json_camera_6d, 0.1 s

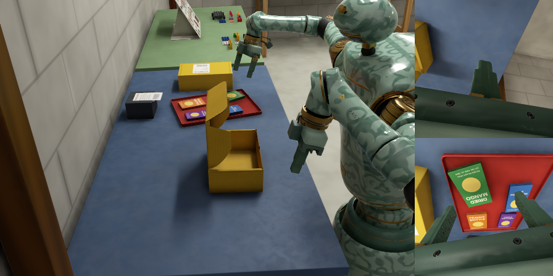R 150 -285 1773, -25 91 33, 49 42 -77, 93. L 210 69 983, -21 85 49, -2 50 -87, 0. Base. Camera 768, -5 -87 -50
{"right": {"position": [0.150, -0.285, 1.773], "rotation": [0.835, 0.030, 0.550, 0.489, 0.419, -0.765], "gripper": 0.093}, "left": {"position": [0.210, 0.069, 0.983], "rotation": [0.976, 0.196, 0.090, -0.020, 0.497, -0.867], "gripper": 0.000}, "base": [0.000, 0.000, 0.000]}

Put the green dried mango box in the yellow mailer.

{"right": {"position": [0.151, -0.284, 1.777], "rotation": [0.835, 0.032, 0.550, 0.489, 0.416, -0.767], "gripper": 0.093}, "left": {"position": [0.210, 0.067, 0.985], "rotation": [0.976, 0.197, 0.089, -0.020, 0.494, -0.869], "gripper": 0.000}, "base": [-0.004, -0.029, 0.029]}
